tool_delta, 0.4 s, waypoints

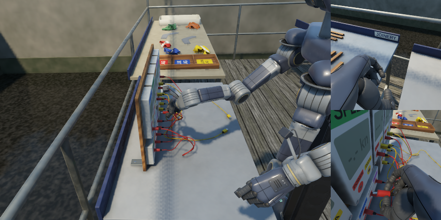R -17 620 961, -52 85 10, 14 -3 99, 1, tips 14 34 106, 20 56 108, 6 45 62, -10 43 56, -22 42 51. L 210 568 465, -39 79 48, 80 3 60, 15, tips 17 -26 106, 17 -68 108, 7 -44 74, -10 -40 66, -22 -39 60. Base. Camera 809, -2 53 85, 100 3 0

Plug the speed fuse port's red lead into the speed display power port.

R505501504499500502499t503507496i500492496m500501500r500499500l501500501 L500500500500500500501t500500500m500500500r500500500l500500500 B500500500
